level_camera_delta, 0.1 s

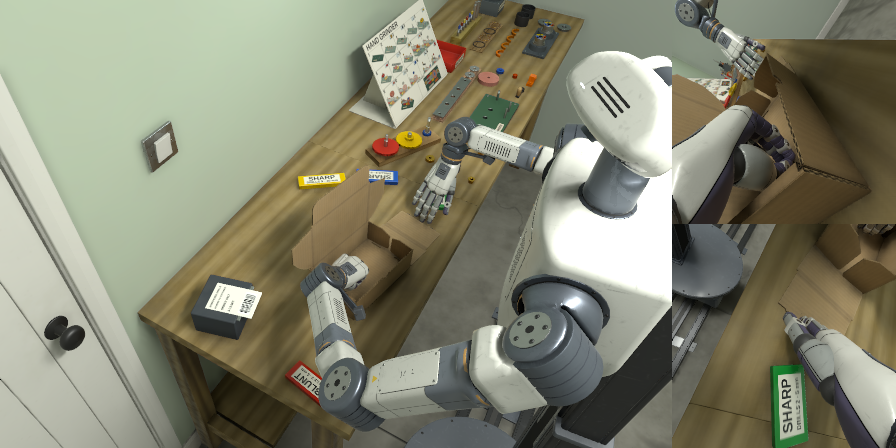R 344 1108 1149, 24 94 26, -62 35 -70, 27, tips 55 104 74, 27 144 96, 4 149 106, -17 145 98, -40 123 85. L 61 1120 837, -4 95 31, -70 19 -69, 0, tips 13 -44 122, 20 -51 124, 4 -56 125, -12 -56 121, -28 -58 109. Base. Camera 1136, 1 73 68, 100 -2 0

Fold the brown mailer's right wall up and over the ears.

R497532500476500521503t500500500i500500500m501506495r499500500l500499500 L497520496498500501500t503500501i500498501r500500500l500499500 B500500500
